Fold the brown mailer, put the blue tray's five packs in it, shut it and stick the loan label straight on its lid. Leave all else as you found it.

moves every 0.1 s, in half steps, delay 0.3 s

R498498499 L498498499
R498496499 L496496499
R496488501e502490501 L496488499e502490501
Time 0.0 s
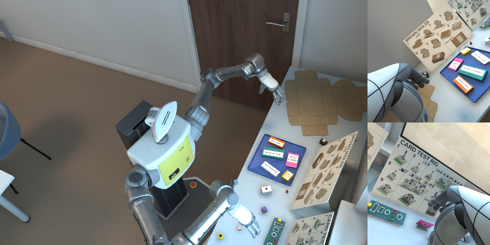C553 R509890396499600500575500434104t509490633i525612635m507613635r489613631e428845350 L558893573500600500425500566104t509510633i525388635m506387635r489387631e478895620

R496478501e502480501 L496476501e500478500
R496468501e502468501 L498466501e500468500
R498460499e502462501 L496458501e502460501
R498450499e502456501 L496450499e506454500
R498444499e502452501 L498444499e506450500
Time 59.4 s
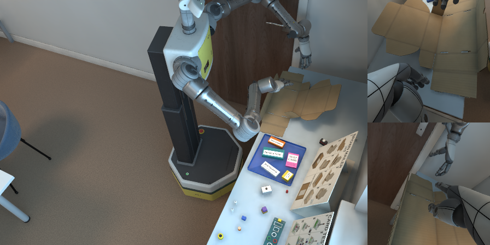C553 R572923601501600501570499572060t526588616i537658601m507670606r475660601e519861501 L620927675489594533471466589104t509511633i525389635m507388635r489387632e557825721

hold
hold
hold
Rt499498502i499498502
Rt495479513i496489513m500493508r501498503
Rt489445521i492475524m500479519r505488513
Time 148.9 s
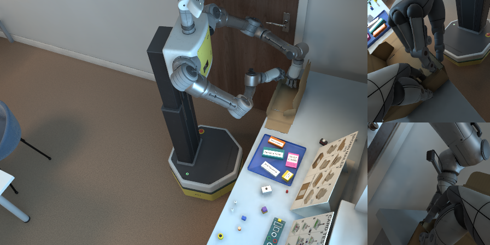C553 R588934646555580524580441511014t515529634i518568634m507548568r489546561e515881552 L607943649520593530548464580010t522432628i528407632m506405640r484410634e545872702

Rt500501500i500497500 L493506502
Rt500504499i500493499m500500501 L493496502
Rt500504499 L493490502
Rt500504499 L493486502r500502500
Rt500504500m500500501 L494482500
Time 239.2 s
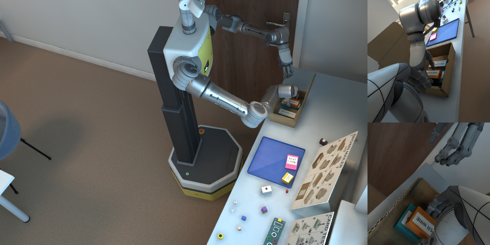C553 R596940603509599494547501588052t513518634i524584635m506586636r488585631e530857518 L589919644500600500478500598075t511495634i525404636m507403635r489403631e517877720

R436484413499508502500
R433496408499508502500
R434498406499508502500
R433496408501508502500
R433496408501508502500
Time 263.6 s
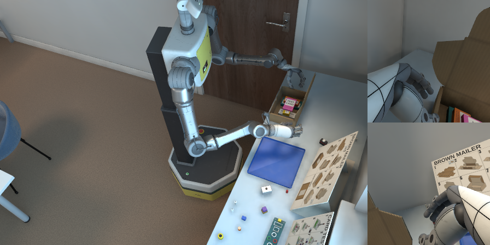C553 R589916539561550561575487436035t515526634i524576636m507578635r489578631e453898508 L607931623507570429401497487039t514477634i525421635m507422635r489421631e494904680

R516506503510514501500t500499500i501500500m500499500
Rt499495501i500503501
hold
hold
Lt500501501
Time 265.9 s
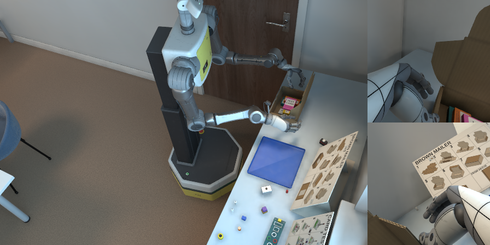C553 R591917550579542544548500412028t515530634i525574636m507574635r489575631e453906556 L607931623507570429401496487039t514476634i525421635m507422635r489421631e494904680

R516494511500462500500i501500500m500500501r499500500e528490354
R515496504500462500500t498489501i500503500m500503501r500503500 Lt499504501
R516494503500462500500t499492501i500500499m500499500r499500500
R516494503502462501500t498489500i500503500m500503499r500503500 Lt499505501
R516494503499462502500t499494500i500501500m500500499r500500499
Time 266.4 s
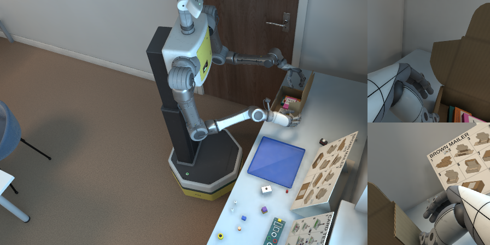C553 R593915558569542558565500424029t515530634i525574636m507575635r489575631e456905535 L607931623507570429401497487038t514476634i525421635m507422635r489421631e494904680

R515496504499462502500t499492499i500504500m500504500r500503500
R515496506499462502500t499495500i500502500m500502500r500502500
R515494506500464500500t499494500i500505500m500505500r500505500
R517494507500464500500i500503500
R516494511499462502500t499497500i500504500m500504500r500505500 Lt499504501
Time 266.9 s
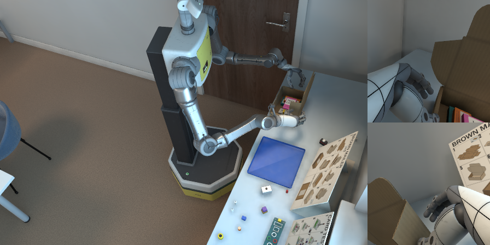C553 R596914560546542578586500449042t513519634i525577635m507577635r489577631e468895504 L607931623507570429401497487039t514477634i525421635m507422635r489421631e494904680

R516494511499464502500t500499500i500499500m500499500r500499500
R512496510499476502500t501507500
R506498514499494502500i500497500r500497500
R503498520498506499500t502511500i500496500m500496500r500496500
R502500521498510499500t501506500i500496500m500496500r500496500
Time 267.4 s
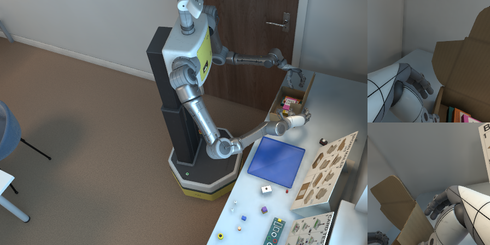C553 R598913562519542589598500479054t512512634i525582635m507582635r488583631e488874485 L607931623507570429401496487040t514478634i525421635m507422635r489421631e494904680

R505502520500512500500t500499500i500495500m500496500r500495500
R508502517500514500500i500496500m500496500r500496500
R508504517500516500500i500495500m500496500r500496500
R508502515500516500500i500495500m500495500r500496500
R509502513500516500500t500501500i500495500m500496500r500496500
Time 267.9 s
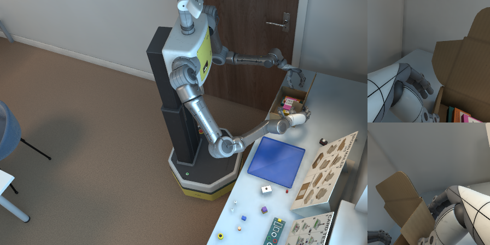C553 R599913565520542588597500478040t513520634i525576635m507576635r489577631e488876487 L607931623507570429401496487039t514477634i525421635m507422635r489421631e494904680

R507502510500514500500i500495500m500495500r500496500
R508504509500514500500i500495500m500496500r500496500
R508504507500514500500i500501500m500496500r500496500
R507504506500512500500i500502500m500496500r500496500
Rt501507500i500498500m500500499r500494500
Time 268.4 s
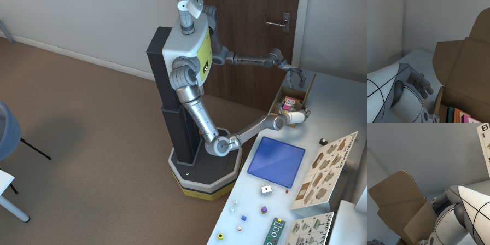C553 R601914568531542585594500466037t513516634i525569635m507569635r489570631e483885496 L607931623507570429401496487040t514477634i525421635m507422635r489421631e494904680

Rt501511499i499494499m500500499
R501500502t501511499i499493499m500499500r500496500
Rt501510498i499494498r500497500
Rt500509499i500493498m500497500r500497500
Rt500509499i500492498m500497499
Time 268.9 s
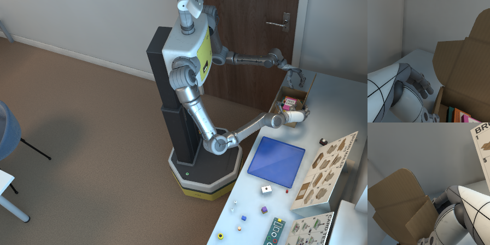C553 R602914568536542583591501460028t514521634i525566635m507566634r489562631e480890502 L607931623507570429401496487040t514477634i525421635m507422635r489421631e494904680

Rt500509499i499492498m500497499r500497500
Rt499509498i499492498m500496499r500497500
Rt499510498i499491498m500496500r500497500
R499498498500496500500t499510498i499491498m500496500r500497500
R495498494500490500500t499509498r500497500
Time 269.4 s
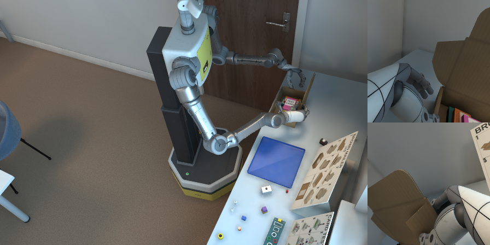C553 R602914569537542583591500459016t515529634i525561635m507562634r489558631e480890503 L607931623507570429401496487040t514477634i525421635m507422635r489421631e494904680

R495498490498486499500t499502499i499498499m500500499r500499500
R493498488500486500500t500499500i500500499
R493496490500486500500t500498500i500501500m500501500
R492496491500486500500
R494496492500486500500t500501500r500500499 Lt499503500
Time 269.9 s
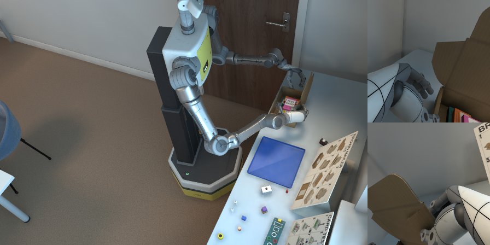C553 R602914568532542585593500464006t516535633i525557635m507557634r489555632e482887498 L607931623507570429401496487040t514478634i525421635m507422635r489421631e494904680

R494498492500486500500t500501500m500500499r500500499
R492498485499490502500t500498500i500501499m500504500r500504499
R490498476t500502500i500500499m500502500r500501500
R488498471t500499499i499501498m500503500r500503500
R489496472t499495499i499505498m500506500r500506500
